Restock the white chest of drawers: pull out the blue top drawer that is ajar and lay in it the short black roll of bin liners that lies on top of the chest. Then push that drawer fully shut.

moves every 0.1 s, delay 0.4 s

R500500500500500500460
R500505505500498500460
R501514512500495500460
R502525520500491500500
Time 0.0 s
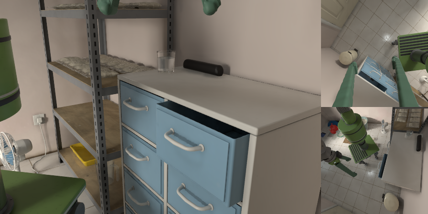C519 R498502364500600500402500518140e419386408

R503533527500488500460
R503538532500486500460
R503540534500485500463
R503541534500485499500
R503541534500485499500
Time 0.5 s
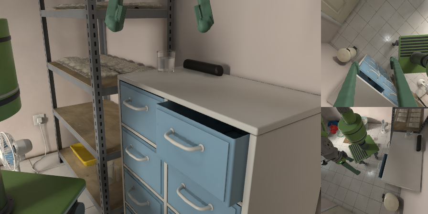C519 R499510371500600500400500508121e420386410

R503540534501485499500
R503540534501485500500
R503540533500485500500
R503541534500485499500
R503540533501486499500
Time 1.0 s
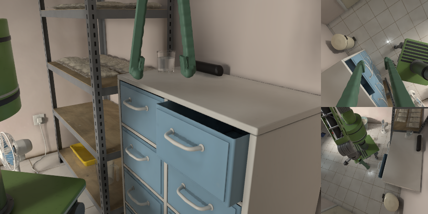C519 R501533390500600499402500479080e428391416

R503537531501487499500
R503530525500489499500
R502521518500492499500
R501511510501495499500
hold
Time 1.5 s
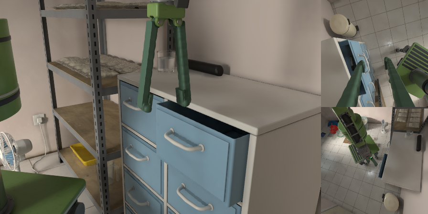C519 R502555409499600500412499453080e438401423

hold
R499502500
R500511500
R500520500
R500531500
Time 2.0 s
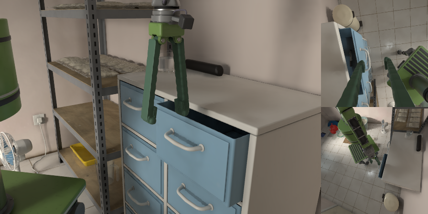C519 R503563415500600500418500443080e443406427

R500537501
R500537501
R500532500
R499524499
R498516498
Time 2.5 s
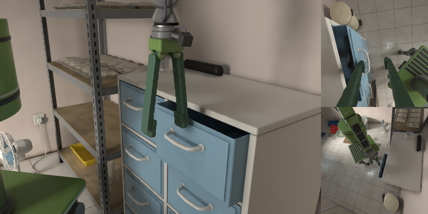C519 R503574415500600500418500443080e446412426

R497508497
R493503495
R486501491
R479501486
R470501480
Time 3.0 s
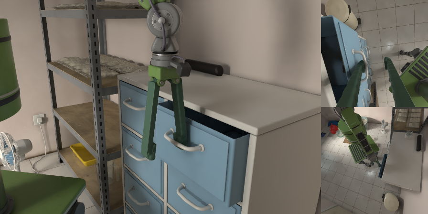C519 R502588415500600500418500443080e451424425

R463500475
R458500471
R456500470
R456500470
R457500471
